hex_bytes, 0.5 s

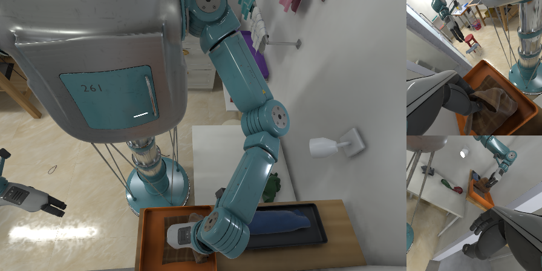R -387 665 134, 9 100 -3, 95 -9 -31, 34, tips 15 22 124, 21 71 125, 4 71 125. L 9 634 55, 20 98 1, 98 -20 6, 0, tips 13 -37 125, 20 -50 125, 4 -49 126. Base. Camera 1079, 7 86 51, 100 -8 0

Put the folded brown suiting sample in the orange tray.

800800800800800800A548008008008008008008008008008126A48BE62A7FC7FDFFF800800800800800800800800800800800800
